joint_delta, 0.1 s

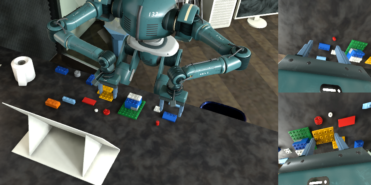R joints 85 22 -92 102 -95 88 80, 415 -38 82, 0 0 -100, 0 -100 0, 63. L joints 91 60 -92 109 90 -89 48, 436 278 122, 1 0 -100, 0 -100 0, 74. Torso joints 285. Base. Camera 1390 462 1169, -67 -24 -70, -37 93 4

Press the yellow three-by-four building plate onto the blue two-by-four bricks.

R501412503456502504542490 L500500500499501500499500 B500500500
